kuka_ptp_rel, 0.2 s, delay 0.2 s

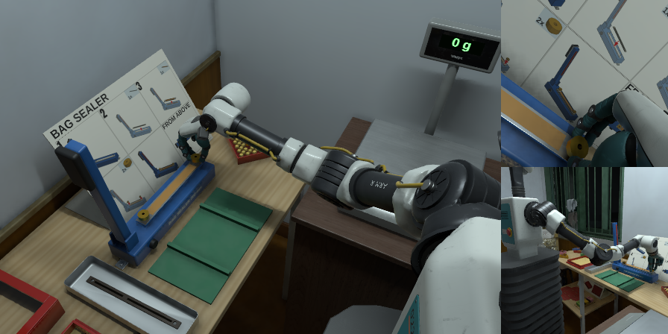R joints 29 42 67 39 -64 -4, 533 -569 945, 0 0 -100, 98 -20 0, 17, tips 16 29 124, 25 62 126, 7 61 125, -10 43 56, -22 42 51. Torso joints 421. Base. Camera 182 221 1722, 18 -70 -69, -97 -25 0

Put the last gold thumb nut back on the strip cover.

PTP_REL {A1 0.12, A2 -0.05, A3 -0.13, A4 -0.05, A5 -0.01, A6 -0.07}
GRIP(34.6)
SET_thumb({thumb_x -0.1, thumb_y -7.0, thumb_z 0.2})
SET_index({index_x 0.3, index_y 9.1, index_z -0.8})
SET_middle({middle_x 0.0, middle_y 8.7, middle_z 0.2})
SET_ring({ring_x 0.2, ring_y -0.9, ring_z 2.2})
SET_little({little_x -0.4, little_y -1.0, little_z 1.1})
